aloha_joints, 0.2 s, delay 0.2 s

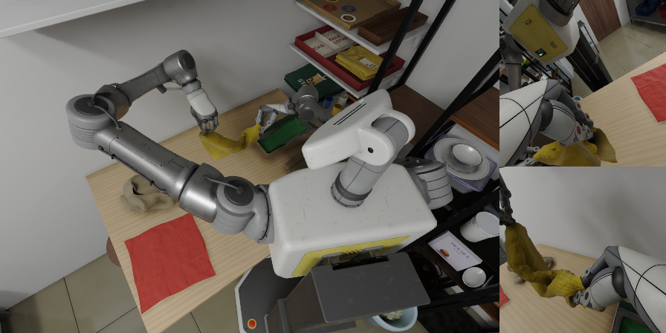R joints 41 24 -39 113 60 -69 44, 558 76 270, -37 49 -79, 80 60 0, 0, tips 17 42 135, 25 54 136, 6 52 136, -11 51 131. L joints 87 76 -93 93 -44 91 62, 491 292 374, 0 0 -100, 84 55 0, 0, tips 17 -40 136, 25 -53 135, 6 -53 136, -12 -51 132. Torso joints 841. Base. Camera -163 246 1087, 55 -10 -83, -16 -99 2
[1.518, 1.320, -1.628, 1.630, -0.775, 1.595, 1.074, 0.00, 0.017, -0.040, 0.136, 0.025, -0.053, 0.135, 0.006, -0.053, 0.136, -0.012, -0.051, 0.132, 0.712, 0.417, -0.672, 1.977, 1.039, -1.213, 0.767, 0.00, 0.017, 0.042, 0.135, 0.025, 0.054, 0.136, 0.006, 0.052, 0.136, -0.011, 0.051, 0.131, 0.841, 0.000, 0.000, 0.000]

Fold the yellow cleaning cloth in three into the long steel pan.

[1.465, 1.356, -1.638, 1.651, -0.769, 1.502, 1.127, 0.00, 0.019, -0.056, 0.131, 0.023, -0.044, 0.132, 0.006, -0.049, 0.134, -0.012, -0.051, 0.132, 0.823, 0.426, -0.717, 2.043, 0.914, -1.354, 0.897, 0.00, 0.019, 0.062, 0.128, 0.022, 0.043, 0.132, 0.006, 0.047, 0.133, -0.011, 0.051, 0.131, 0.841, 0.000, 0.000, 0.000]
